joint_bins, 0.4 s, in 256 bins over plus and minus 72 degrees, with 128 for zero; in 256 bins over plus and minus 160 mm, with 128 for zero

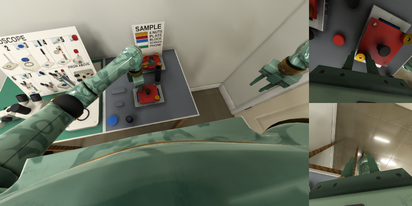R joints -21 59 36 108 109 -126 103, 301 -553 139, 1 0 -100, -87 -49 -1, 37. L joints 55 6 -63 81 88 -124 -158, 462 10 60, -1 0 -100, -99 -14 1, 33. Torso joints 344. Base. Camera 122 -12 575, 39 -8 -92, -19 -98 0

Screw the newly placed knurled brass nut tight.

128 128 128 128 128 128 128 85 127 128 130 129 127 127 212 75 128 128 128 128
